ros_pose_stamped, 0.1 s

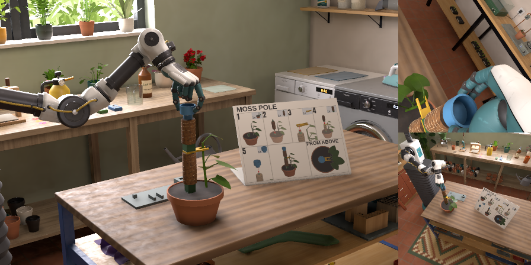R 569 -496 1225, 1 -1 -100, 45 -90 1, 42, tips 16 18 124, 24 75 126, 6 74 125, -10 41 57, -21 40 52. Base. Camera -529 -1811 1636, 63 73 -28, 75 -66 -2
pose: {position: {x: 0.5690, y: -0.4959, z: 1.2250}, orientation: {x: 0.973, y: 0.229, z: 0.002, w: 0.003}}
gripper: {position: 0.0417}
thumb: {thumb_x: 0.0155, thumb_y: 0.0179, thumb_z: 0.1243}
index: {index_x: 0.0238, index_y: 0.0748, index_z: 0.1256}
middle: {middle_x: 0.0059, middle_y: 0.0744, middle_z: 0.1253}
ring: {ring_x: -0.0096, ring_y: 0.0411, ring_z: 0.0573}
little: {little_x: -0.0213, little_y: 0.0399, little_z: 0.0521}
base: {forward: 0.0000, left: 0.0000, turn_left: 0.000}

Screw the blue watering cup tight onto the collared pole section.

pose: {position: {x: 0.5689, y: -0.4965, z: 1.2247}, orientation: {x: 1.000, y: 0.028, z: -0.003, w: 0.006}}
gripper: {position: 0.0268}
thumb: {thumb_x: 0.0165, thumb_y: 0.0293, thumb_z: 0.1224}
index: {index_x: 0.0230, index_y: 0.0686, index_z: 0.1245}
middle: {middle_x: 0.0065, middle_y: 0.0686, middle_z: 0.1242}
ring: {ring_x: -0.0101, ring_y: 0.0419, ring_z: 0.0565}
little: {little_x: -0.0213, little_y: 0.0408, little_z: 0.0513}
base: {forward: -0.0001, left: 0.0000, turn_left: 0.000}
